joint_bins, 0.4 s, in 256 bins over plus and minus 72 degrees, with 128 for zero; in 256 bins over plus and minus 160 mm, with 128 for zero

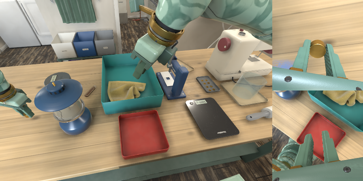R joints 103 42 -72 124 -120 107 7, 401 -101 333, 28 27 -92, 69 -73 0, 18. L joints 89 47 -100 71 117 -89 24, 547 366 83, 0 0 -100, 44 90 0, 26. Torso joints 394. Base. Head -14 46. Camera 126 -20 552, 67 -17 -72, -25 -97 0

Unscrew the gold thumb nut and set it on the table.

128 128 128 128 128 128 128 41 117 123 129 118 121 140 119 0 128 128 128 128 128 128
